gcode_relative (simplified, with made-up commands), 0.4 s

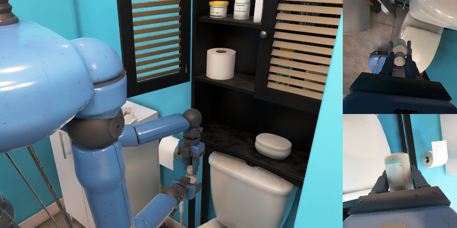R 598 -82 735, 88 22 -42, -25 97 0, 57. L 586 -85 828, 0 0 -100, 5 -100 0, 32. Camera -233 -682 1576, 68 58 -45, 64 -77 -2

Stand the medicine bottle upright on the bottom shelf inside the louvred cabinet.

T1 G91 G1 X0.0 Y0.0 Z0.0 A-0.2 B0.0 C0.3 S47.7
T2 G91 G1 X-0.5 Y0.4 Z-0.7 A0.1 B0.1 C0.2 S51.6
